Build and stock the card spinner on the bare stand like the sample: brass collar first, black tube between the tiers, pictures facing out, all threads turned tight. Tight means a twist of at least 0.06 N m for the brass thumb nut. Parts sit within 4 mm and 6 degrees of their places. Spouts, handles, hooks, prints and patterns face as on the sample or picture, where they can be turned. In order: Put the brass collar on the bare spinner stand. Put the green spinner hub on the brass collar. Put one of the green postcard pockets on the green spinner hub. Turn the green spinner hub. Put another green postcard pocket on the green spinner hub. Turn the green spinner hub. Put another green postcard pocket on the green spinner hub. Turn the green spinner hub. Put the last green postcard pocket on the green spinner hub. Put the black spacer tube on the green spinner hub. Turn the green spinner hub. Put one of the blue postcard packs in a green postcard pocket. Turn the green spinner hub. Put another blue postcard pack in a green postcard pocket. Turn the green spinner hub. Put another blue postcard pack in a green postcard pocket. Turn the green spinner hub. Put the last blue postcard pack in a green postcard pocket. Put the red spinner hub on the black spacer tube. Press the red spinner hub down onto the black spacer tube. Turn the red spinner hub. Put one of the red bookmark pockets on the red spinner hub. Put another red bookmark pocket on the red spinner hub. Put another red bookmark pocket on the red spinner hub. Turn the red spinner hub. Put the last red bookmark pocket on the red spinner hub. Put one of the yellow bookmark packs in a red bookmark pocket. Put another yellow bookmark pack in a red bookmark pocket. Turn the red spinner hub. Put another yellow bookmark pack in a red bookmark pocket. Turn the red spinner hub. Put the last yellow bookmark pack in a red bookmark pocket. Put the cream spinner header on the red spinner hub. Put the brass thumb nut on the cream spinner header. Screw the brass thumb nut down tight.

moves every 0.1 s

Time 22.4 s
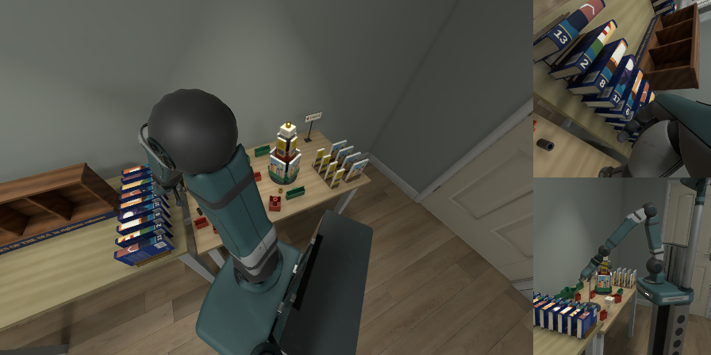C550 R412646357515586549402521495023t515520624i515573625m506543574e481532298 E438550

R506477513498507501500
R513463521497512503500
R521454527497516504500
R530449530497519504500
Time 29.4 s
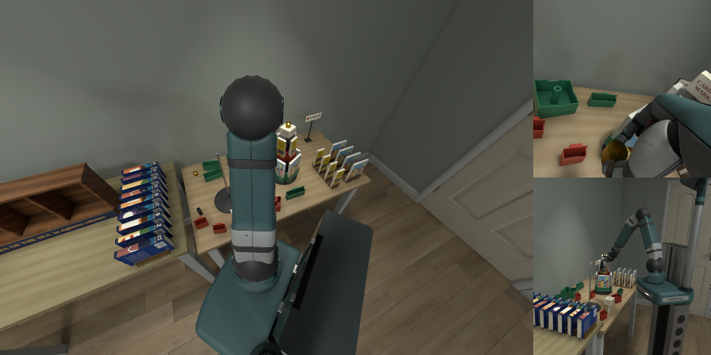C550 R491651410481598505527500596011t515529624i516564625m506545562e497536319 E438550

R463446512500492501500
R462446508500492501500
R460448502500492501500
R458450496500491500500
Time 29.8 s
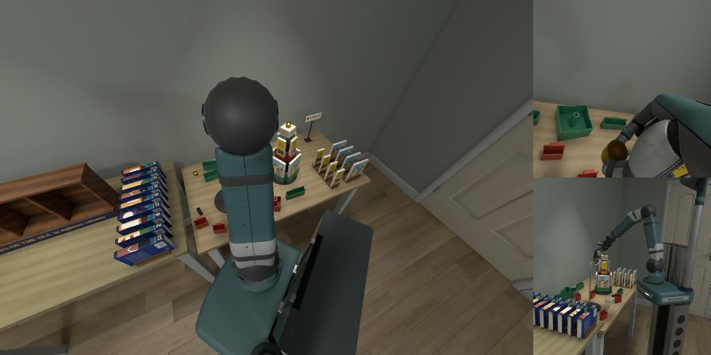C550 R476628412480598503516500599011t515529624i516564625m506545562e494532308 E438550

R456454488500490500500
R454459480500489500500
R454469472500489500500
R458481466500489501500
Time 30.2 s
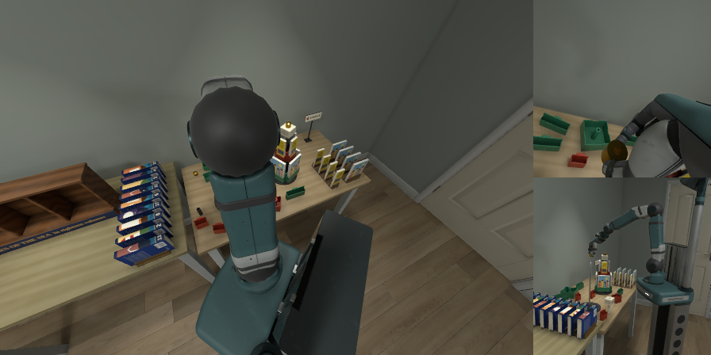C550 R458613402480598500500500600011t515529624i516564625m506545562e494530296 E438550

R466495466500491501500
R477506472500493501500
R486513480
R494515488499498500500
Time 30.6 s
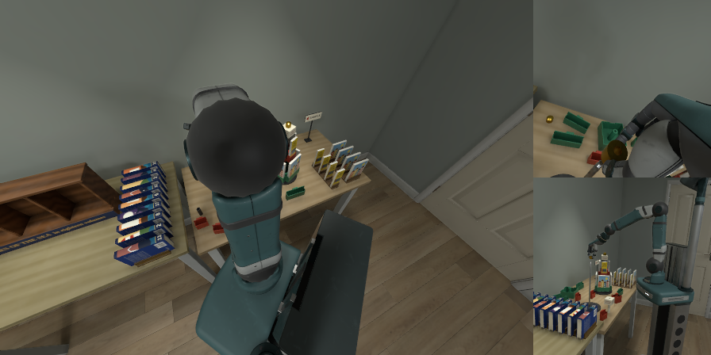C550 R450616392479598498492500600011t515529624i516564625m506545562e495530288 E438550

R497512493
hold
R499502499
hold
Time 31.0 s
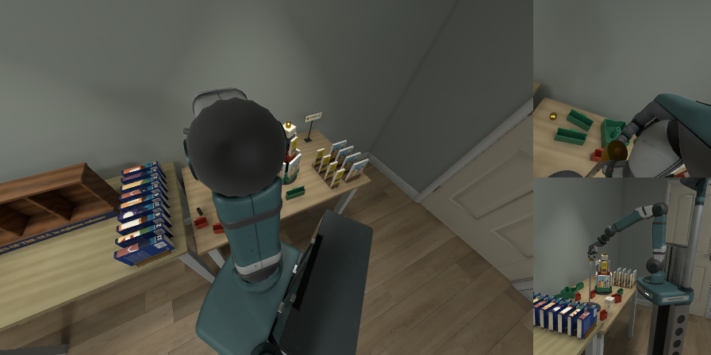C550 R450618391480598498491500600011t515529624i516564625m506545562e495530289 E438550

hold
R499503502
R498506504
R499507504
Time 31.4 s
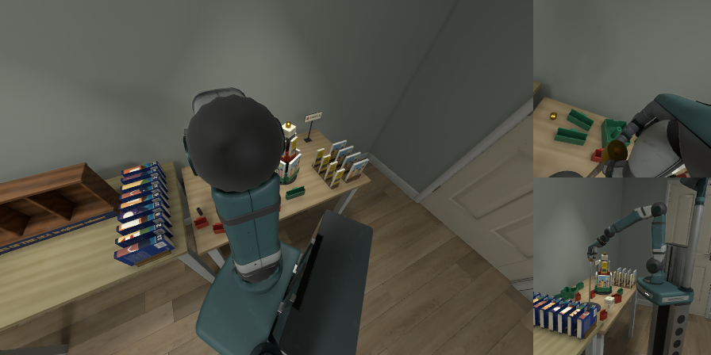C550 R449620392480598497491501600011t515529624i516564625m506545562e495530290 E438550

R500506503t503514496
R501506502501500500500
R500507501
R500508500
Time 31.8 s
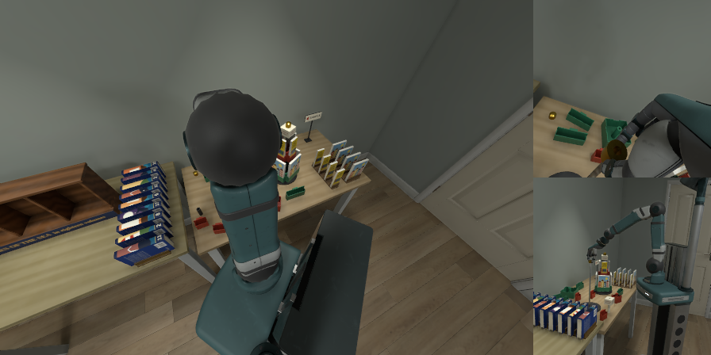C550 R449623392480598498491500600011t516529624i516564625m506545562e494530292 E438550

R500507499
hold
R500501500
R500500500
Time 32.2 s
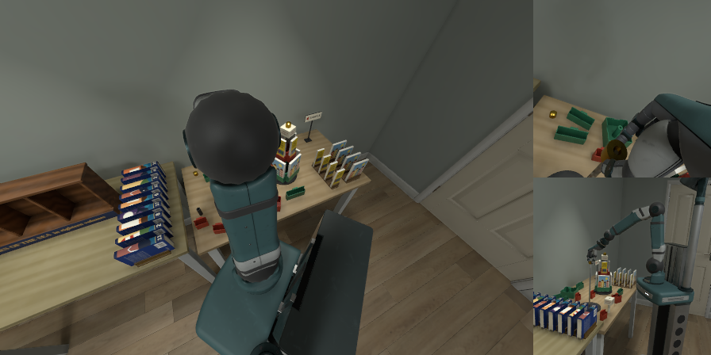C550 R450624392479598498491500600011t516529624i516564625m506545562e494530293 E438550

hold
R500501500
R500507500500501501500
R501515500500504503500
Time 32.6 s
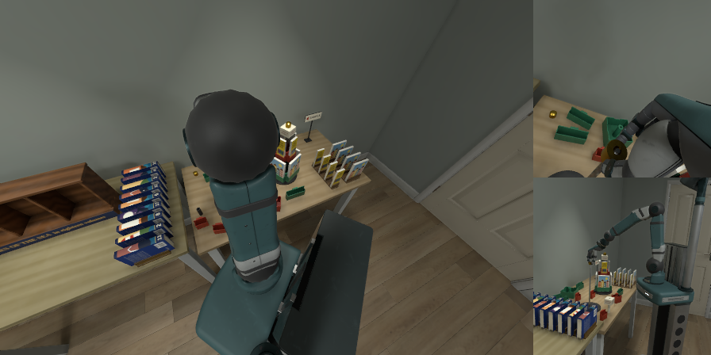C550 R449626392478598499492500600011t516529624i516564625m506545562e493530293 E438550

R501519500500509507500
R502519499501513511500
R502521498501515513500
R502525499501515513500
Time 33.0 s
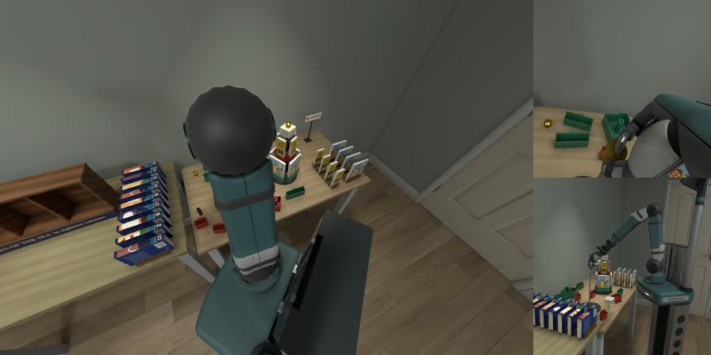C550 R450635392463593504511499599011t516529624i516564625m506545562e492530297 E438550

R502536500500511510500
R501546499500507506500
R501552499500503503500
R501552500
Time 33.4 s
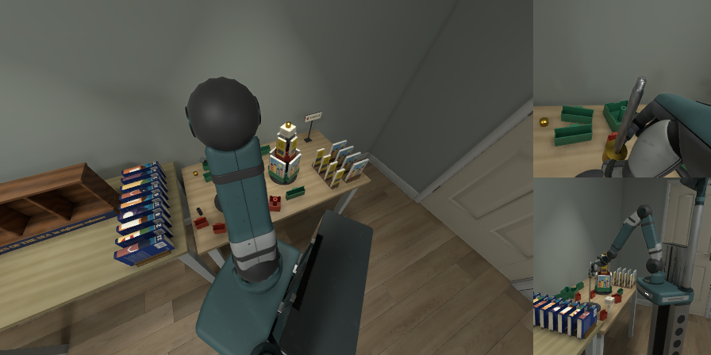C550 R450654392456590508519501598011t516529624i516564625m506545562e487534310 E438550

R500552500
R500552500t500514496
R500553500
R501552499
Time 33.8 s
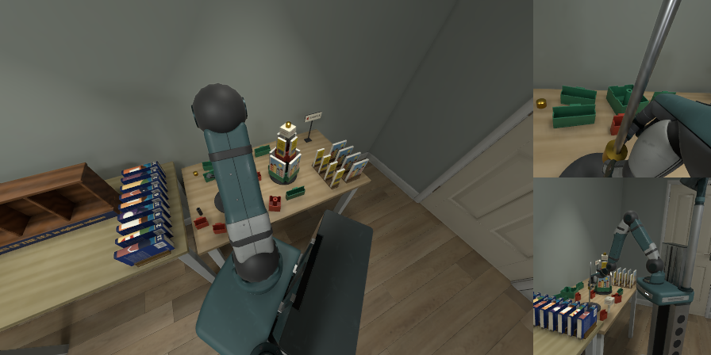C550 R450676392457590508519501598011t515529624i516564625m506545562e480544331 E438550

R501552499
R501552499
R501550499
R501546500
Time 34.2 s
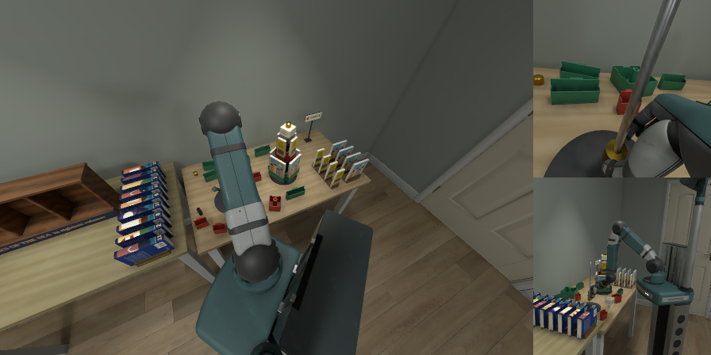C550 R450697391457590508519501598011t515529624i516564625m506545562e474561349 E438550

R501536500
R501525499
R501516499
R501511500
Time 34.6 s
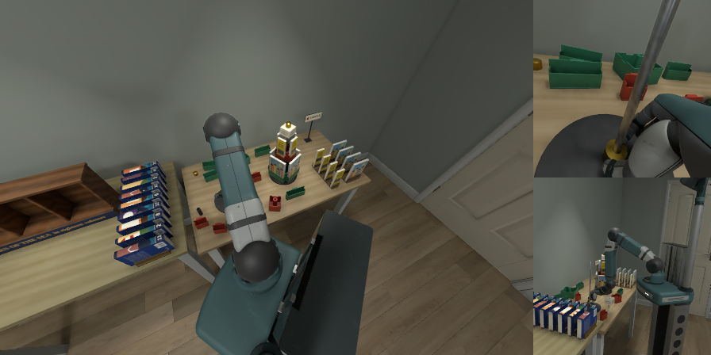C550 R450708391457590508519501598011t515529624i516564625m506545562e471573356 E438550

R501506500
hold
hold
R500500500
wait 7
Rt501510498i501490498
Rt500503499i500497499
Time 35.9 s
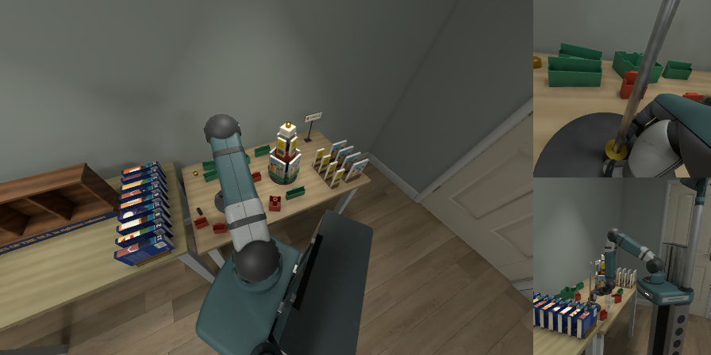C550 R450708392457590508519500598011t515529624i516565625m506545562e471574357 E438550

Rt500499500i500501500
Rt500497500i500503500
Rt500495500i500505500m500500501
R501497500t500493500i500507500m500499505
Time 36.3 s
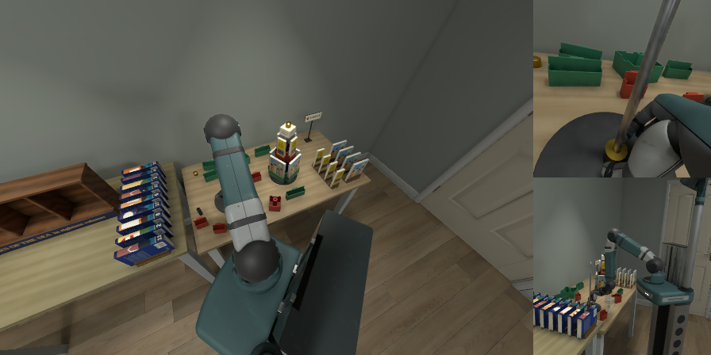C550 R450708391457590508519501598017t515524624i516569625m506545563e471574357 E438550

R507489499500502500500i500505500m500498507
R513481497500503500500m500499507
R516478497500504500500m500500506
R514481497500503500500m500501504
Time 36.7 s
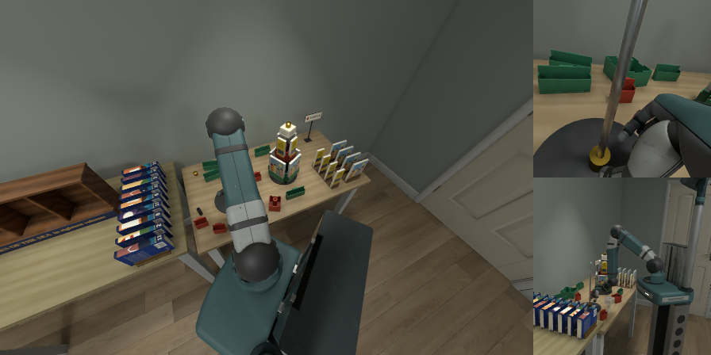C550 R455701391457590510524501597023t515520624i516573625m506543572e475568354 E438550

R511486498500502500500m500501503
R507490498500502500500m500500502
R504495499
hold
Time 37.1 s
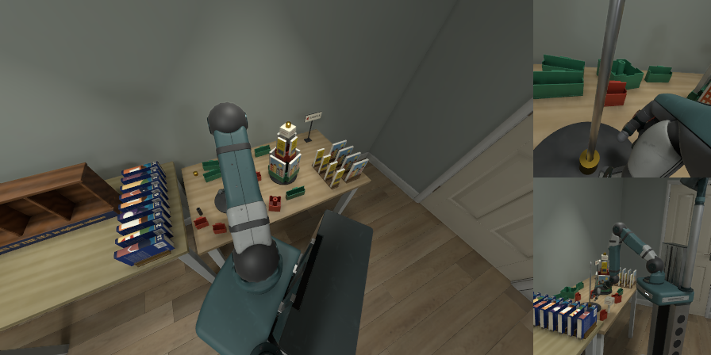C550 R458698390457590511526501597023t515520624i516573625m506543574e477564352 E438550

hold
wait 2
Rt500497501i500505501m500500504
Rt500487502i501516502m499502520
Rt500476501i504526500m498522541
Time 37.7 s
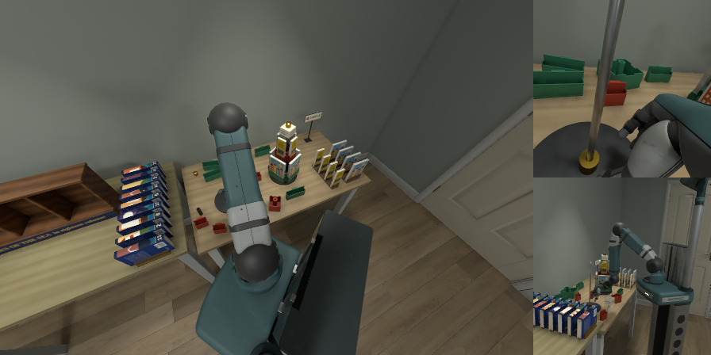C550 R458698390457590511526501597037t515512626i516585627m506543589e477564352 E438550

Rt500474498i505524498m498555543
Rt500481497i504516497m499553527
Rm500539508
Rm500517500
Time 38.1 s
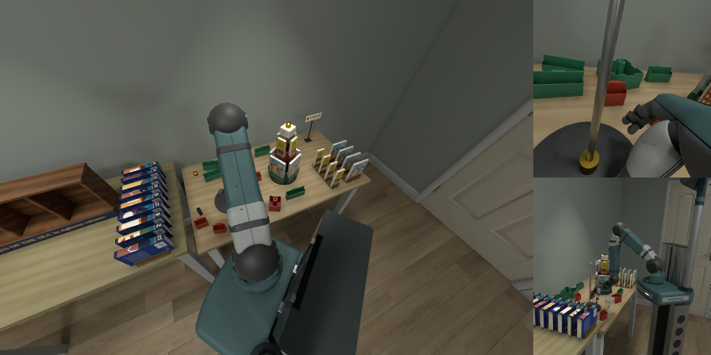C550 R458698390457590511526501597096t515488623i521605624m504602626e477564352 E438550

hold
hold
hold
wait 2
R509495501501499497500t500512501i500490501m500493500
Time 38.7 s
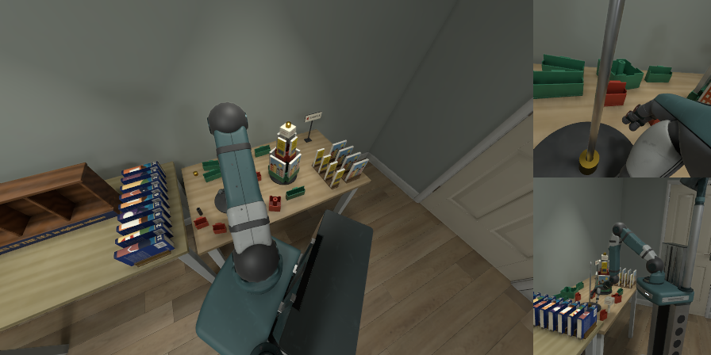C550 R458698390457590511525500597096t515488623i521605624m504606625e477564352 E438550

R519489505501499494500t500517501i500484501m500488500
R530485515502497489500t500515501i500486501m500488500
R536484527503494485500t500513500i500488500m500488500
R533487541503491483500t500513500i500488500m500488500
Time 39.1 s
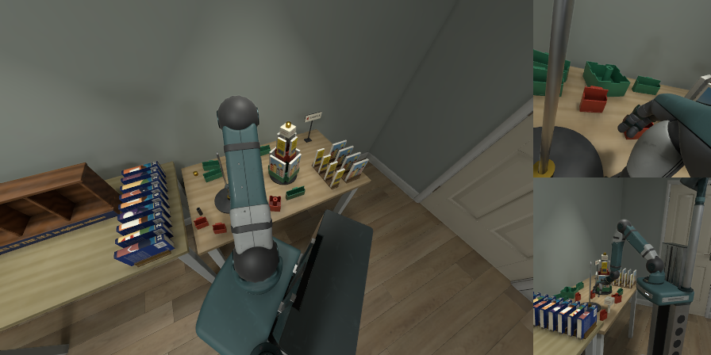C550 R471692398472595512519493598064t515508624i521585626m504590625e485558349 E438550

R525492552503489483500t500513500i500489500m500488500
R516495560502487484500t500509500i500494500m500488500
R509497562502487485500t500502500i500495500m500494500
R502497562502486485500t500502500i500496500m500495500
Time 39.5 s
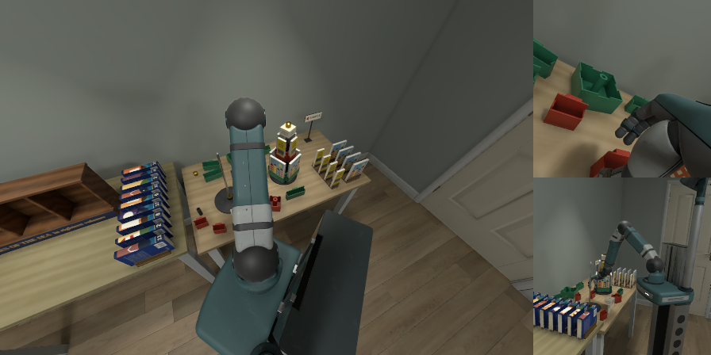C550 R477690423493599512498488599044t515518624i521576626m504577625e489560352 E438550

R496497562502484485500t500501500i500498500m500499500
R489497561502483485500t500507499i500495499m500497499
R483498559503482486500t500502500i500497500m500499500
R475497556503480485500t500507499i500495499m500497500
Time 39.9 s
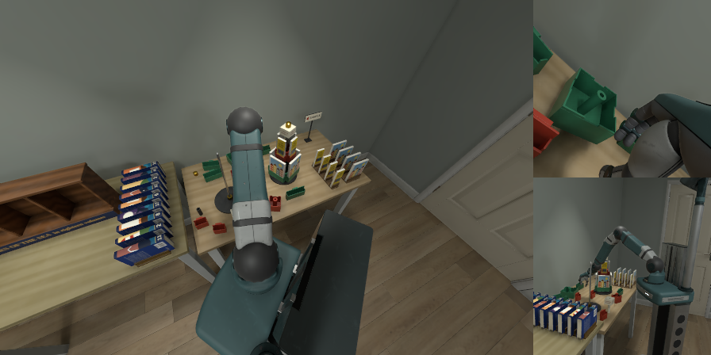C550 R472689449511598515470489595036t515522624i521571625m504575625e487570358 E438550

R469497550503479484500t500498500i500502500m500499500
R465498541503478484500
R463499531504478485500
R466500520504480487500
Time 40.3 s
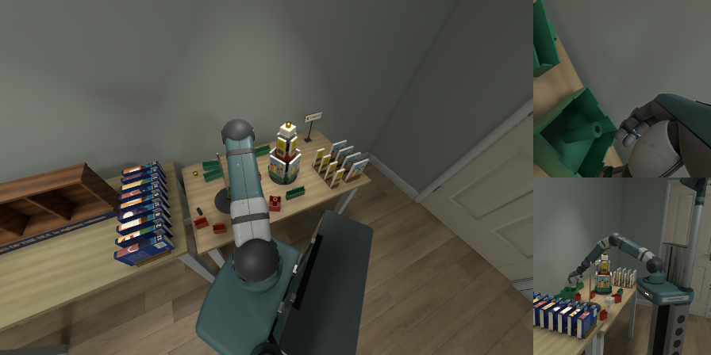C550 R459688465527593525440496580038t515521624i521573625m504574625e480582363 E438550

R471500511503484489500
R479500505503488492500
R486500502502492495500
hold
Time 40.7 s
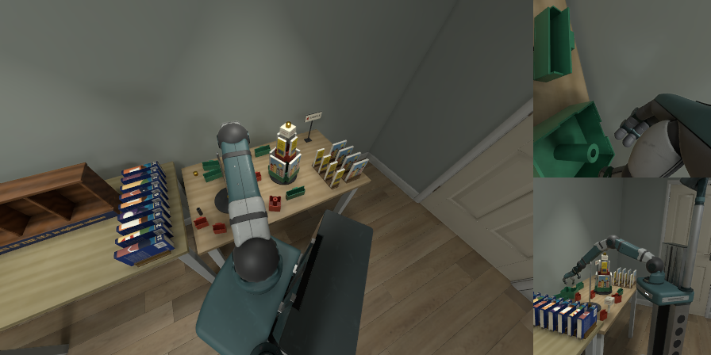C550 R452688467532589532428500570038t515520624i521574625m504574625e476586364 E438550

hold
hold
hold
R499509500
R500518500
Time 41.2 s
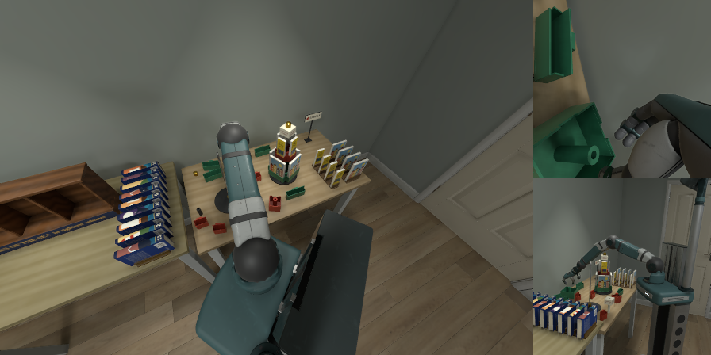C550 R451689467532589532429500570038t515520624i521574625m504574625e476587365 E438550

R500523500
R500522500
R500519499
R500516499
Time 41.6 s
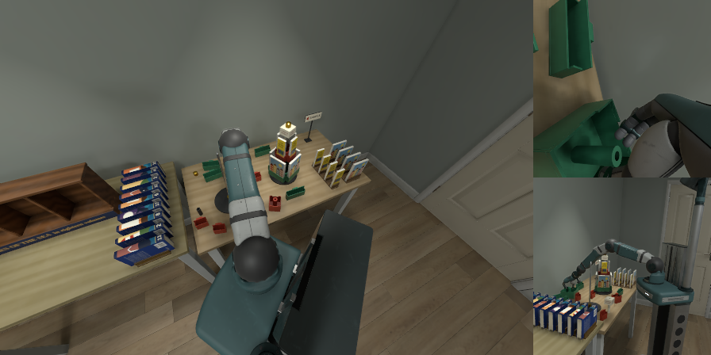C550 R451698467532589532429500570038t515520624i521574625m504574625e475594366 E438550

R500509500
hold
hold
hold
Rt500504500i500496500m500496500
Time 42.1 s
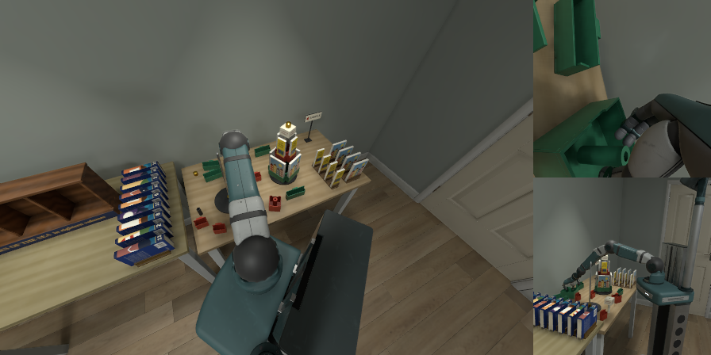C550 R451701467532589532429500570038t515520624i521573625m504574625e475596367 E438550

hold
Rt500504500i500496500m500496500
Rt500503500i500496500m500496500
Rt500503500i500496500m500496500
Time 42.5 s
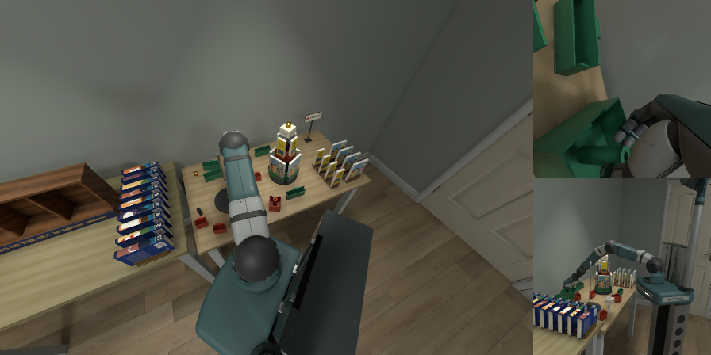C550 R451700467532589532429500570028t515525624i521568625m504568625e475596367 E438550

Rt500503500i500496500m500496500
Rt500503500i500496500m500496500
Rt500503500i500496500m500496500
Rt500503500i501496500m500496500
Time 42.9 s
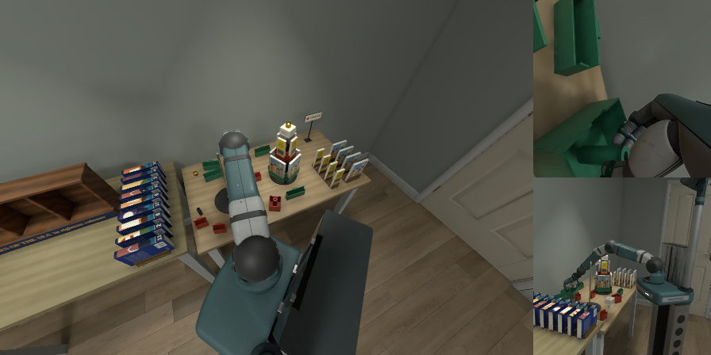C550 R451700467532589532429500570020t516528624i521563625m504563625e475596367 E438550

Rt500498500i501496500m500496500
Ri500496500m500501500
Rt500506499i499498499m500499499
Rt501517496i499494498m500497499
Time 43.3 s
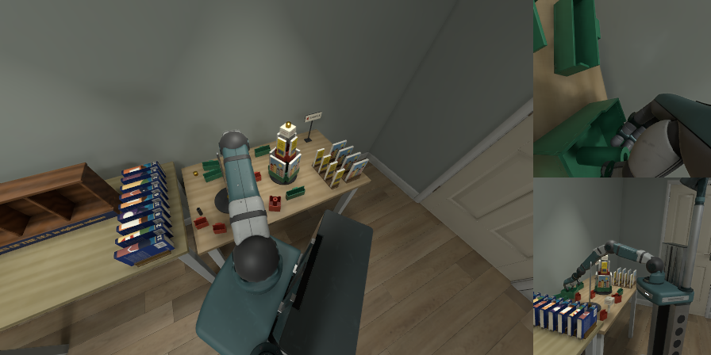C550 R451700467532589532429500570018t515528624i521560625m504562625e475596367 E438550

Rt501519495i500493497m500495498
R500496500t501513496
R500489500t501514496i500491497
R499476498t501515496m500494498
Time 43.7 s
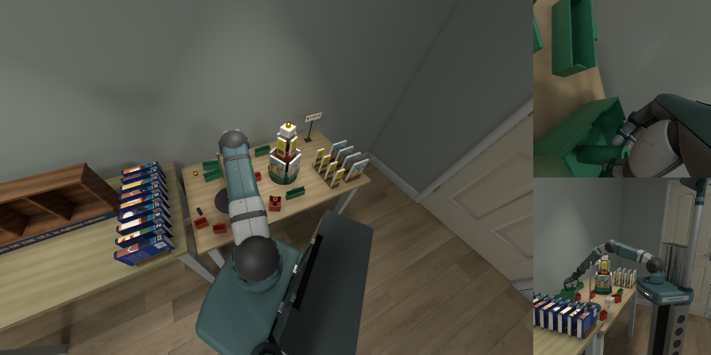C550 R452698467532589532429500570016t516531624i522560625m504562625e475594366 E438550

R498460495501499500500t501517494i499489496m500493497
R497446490t501519493i499488495
R496437487500499500500t501520493i499487495m501492497
R495435484500499500500t501521493i499486495m501491497
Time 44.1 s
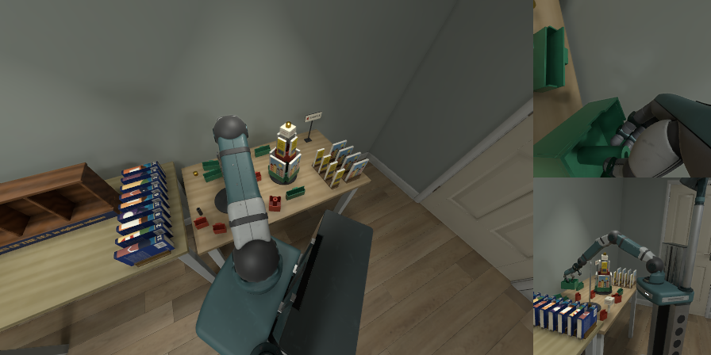C550 R450676463531589533428499569015t516531624i522560625m504562625e476578360 E438550

R495435482500498500500
R496436480
R496436478499499500500
R496437476499498500500
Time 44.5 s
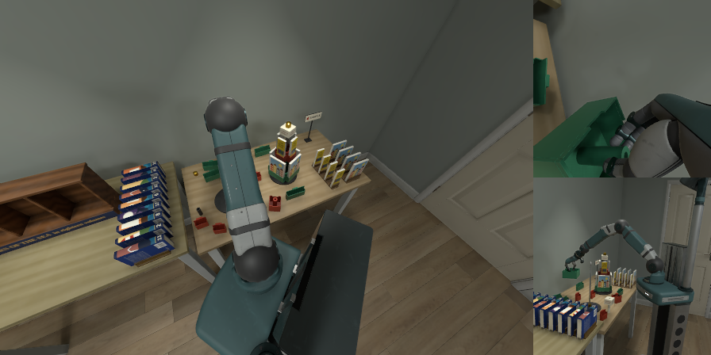C550 R448649454530589534426499567014t515531624i522559625m504561625e478559348 E438550

R496438474
R497439471499498500500
R498440468499498500500
R498443464500497500500
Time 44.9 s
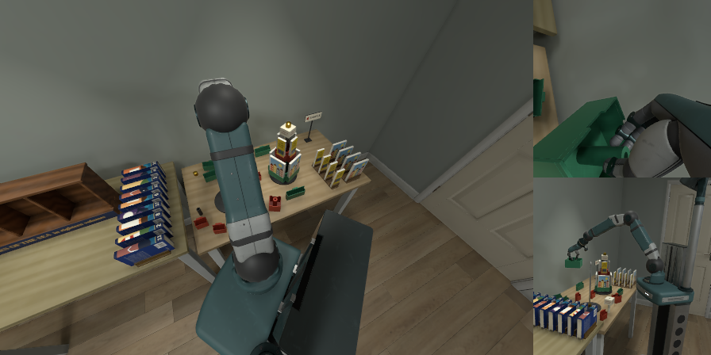C550 R447625442529589535424499565014t515531624i522559625m504561625e481544332 E438550

R498445460500497500500
R498450455499497500500t503522493i498488496m500491496
R499455451499497500500
R500463446499496500500
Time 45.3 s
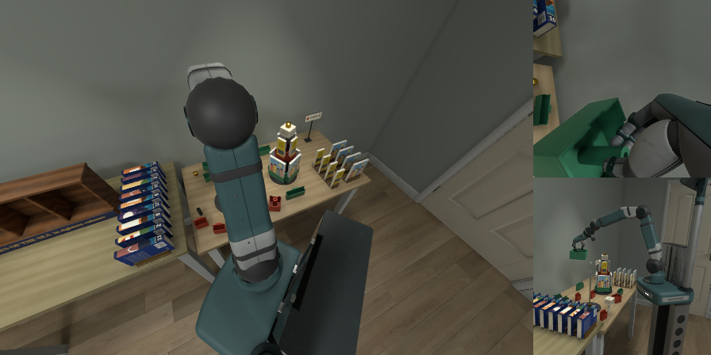C550 R446605422528589536421499561014t516531624i521560625m504561625e486534312 E438550

R501470441500496500500
R502481439499496500500
R503492441499496500500
R503503451499496499500
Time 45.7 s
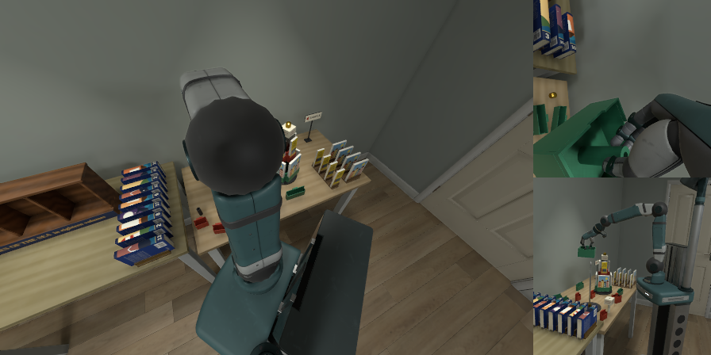C550 R448599398525589538417499556014t516531624i521560625m504561625e495530289 E438550

R503511464499497499500
R502515478499498500500
R501516488t501521492i499486494
R501512494
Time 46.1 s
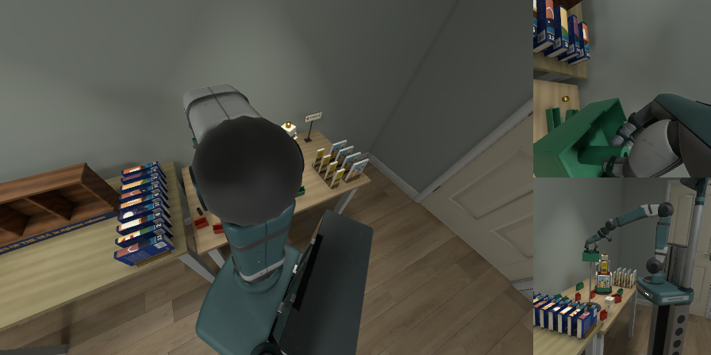C550 R449605390525589538416500554014t516531624i521559625m504561625e499530281 E438550

R501505497
hold
hold
hold
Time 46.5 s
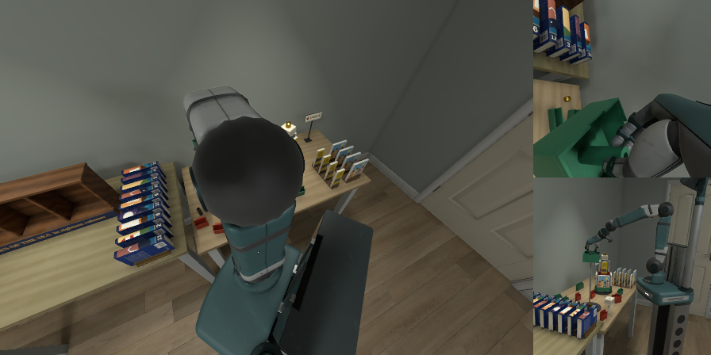C550 R449606389525589538416500554014t516531624i521559625m504561625e499530281 E438550

R499501501499500499500
R498504502498500499500t500521492i500488495
R499505503498500499500
R500505504
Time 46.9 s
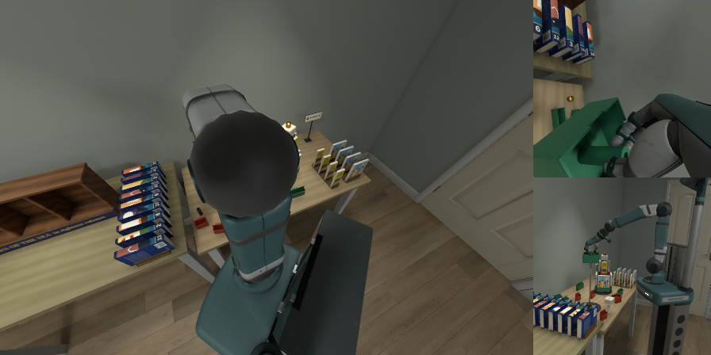C550 R448608390526590536416502554014t515531624i522559625m504561625e498530283 E438550

R500505502
R500506500
R500507499
R500507499m501490496
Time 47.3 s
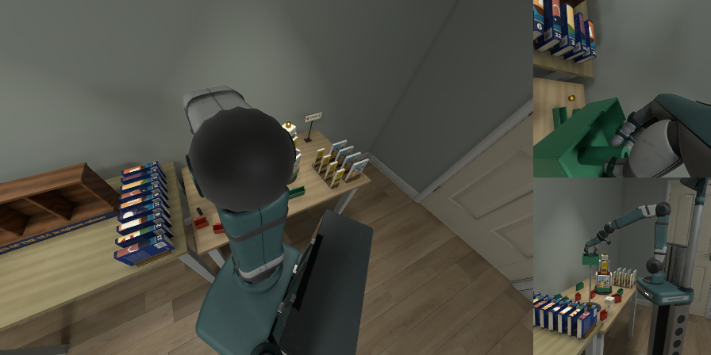C550 R448611390526590536416502554014t515531624i522559624m504561625e497530284 E438550

hold
hold
hold
R501499500
hold
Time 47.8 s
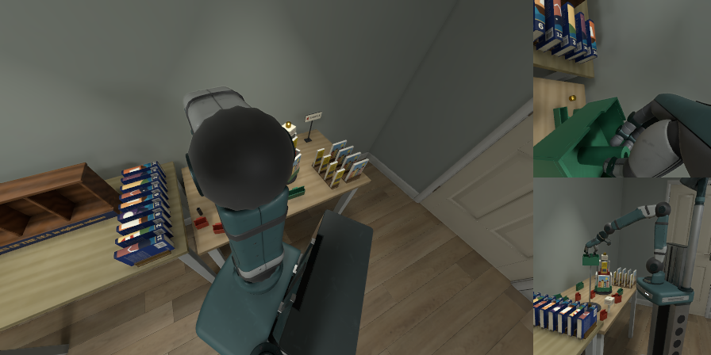C550 R448612390526590536416502554014t515531624i522559624m504561625e497530285 E438550

hold
R501499500
hold
hold
hold
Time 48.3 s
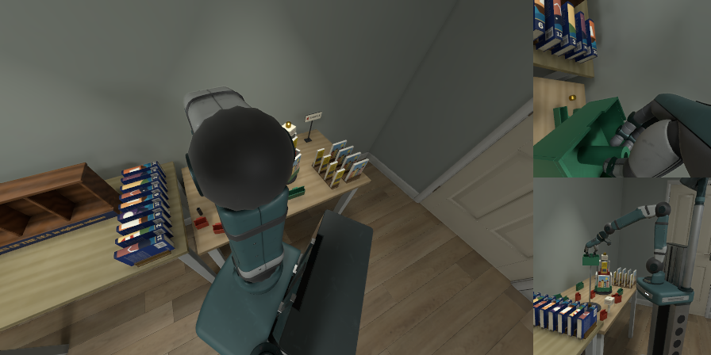C550 R448612390526590536416502554014t515531624i522559624m504561625e497530285 E438550

R501511500
R500525500
R500540500
R500548500
